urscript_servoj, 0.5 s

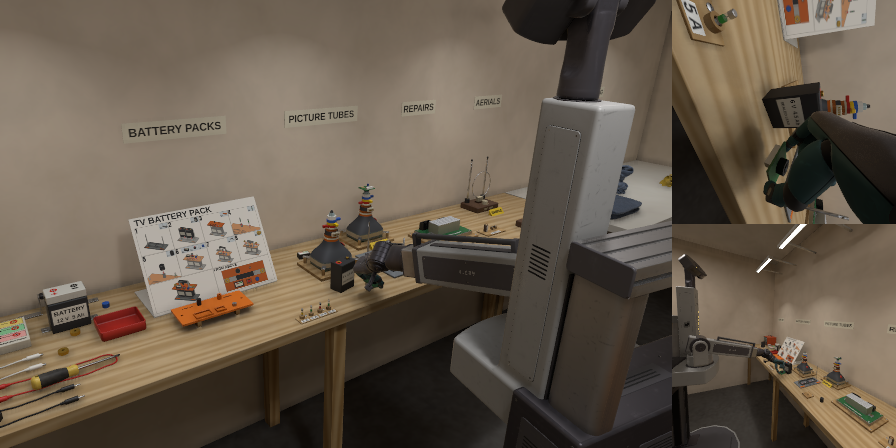R joints -19 76 27 -46 -39 10, 666 102 846, 26 -56 -79, 92 39 3, 25, tips 15 14 122, 15 74 123, 7 33 76, -8 29 69, -17 31 61. Torso joints 630. Base. Camera -615 856 1603, 84 -41 -35, -43 -90 2
servoj([-0.3290, 1.3302, 0.027, -0.7952, -0.6773, 0.1760])
rq_move(188)
set_thumb([0.015, 0.014, 0.122])
set_index([0.015, 0.074, 0.123])
set_middle([0.007, 0.033, 0.076])
set_ring([-0.008, 0.029, 0.069])
set_little([-0.017, 0.031, 0.061])
set_torso([0.630])
set_base([0.000, 0.000, 0.0000])

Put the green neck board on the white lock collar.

servoj([-0.2014, 1.4021, 0.032, -0.2664, -0.7120, -0.0404])
rq_move(229)
set_thumb([0.016, 0.023, 0.121])
set_index([0.016, 0.067, 0.122])
set_middle([0.007, 0.033, 0.077])
set_ring([-0.008, 0.029, 0.068])
set_little([-0.016, 0.031, 0.062])
set_base([0.000, 0.000, 0.0001])
